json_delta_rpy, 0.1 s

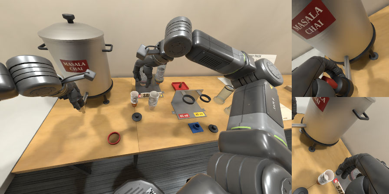R 457 -239 244, 0 0 -100, 99 16 0, 41, tips 15 19 124, 24 75 125, 6 75 126, -10 40 66, -21 39 60. L 534 33 163, -1 1 -100, -100 6 1, 36, tips 15 -21 124, 24 -72 126, 6 -71 126, -10 -43 56, -22 -41 51. Head -32 36. Camera 156 -47 499, 58 -42 -70, -51 -85 9

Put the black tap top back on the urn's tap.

{"left": {"position": {"x": 0.6, "y": -0.2, "z": 0.4}, "rotation": {"roll": -0.1, "pitch": -0.1, "yaw": -9.8}, "grip": 0.21}}
